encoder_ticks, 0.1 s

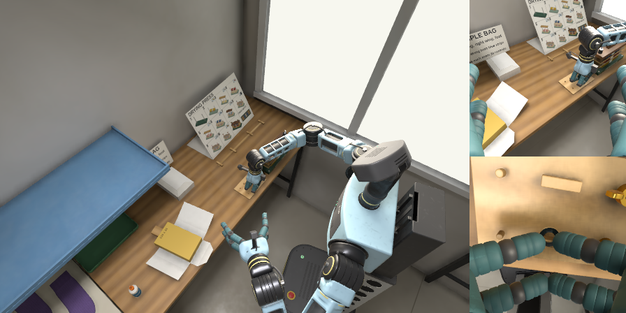R joints 70 35 -80 91 -106 89 -31, 494 -137 24, -1 0 -100, -7 -100 0, 5, tips 19 -9 109, 19 11 110, -19 6 108, -19 -6 108. L joints 15 56 36 132 -71 80 -98, 394 239 403, 58 -75 -32, -79 -61 -1, 112, tips 19 66 131, 19 -66 131, -19 -66 131, -19 66 131. Torso joints 651. Base. Camera 260 596 1231, 26 -56 -78, -92 -40 -1
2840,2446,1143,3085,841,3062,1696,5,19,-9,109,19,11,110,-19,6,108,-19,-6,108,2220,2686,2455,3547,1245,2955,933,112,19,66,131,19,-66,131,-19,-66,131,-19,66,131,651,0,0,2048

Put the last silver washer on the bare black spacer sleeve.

2842,2446,1145,3087,843,3065,1697,0,19,-6,108,19,6,107,-19,5,106,-19,-5,106,2220,2686,2455,3547,1245,2955,932,112,19,66,131,19,-66,131,-19,-66,131,-19,66,131,651,0,0,2048
